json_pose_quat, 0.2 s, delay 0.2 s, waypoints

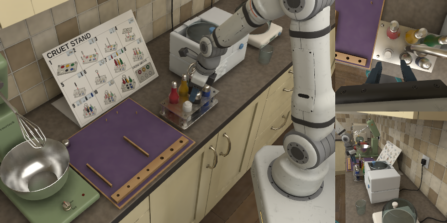R 354 -318 144, 19 -9 -98, -38 -92 1, 43. Base. Camera 449 650 1011, 0 -71 -70, -100 -1 1
{"arm": {"position": [0.354, -0.318, 0.144], "rotation": [0.025, 0.975, -0.194, 0.103], "gripper": 0.043}, "base": [0.000, 0.000, 0.000]}

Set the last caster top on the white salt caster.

{"arm": {"position": [0.459, -0.277, 0.120], "rotation": [0.010, 0.992, -0.074, 0.103]}, "base": [-0.001, 0.000, 0.000]}
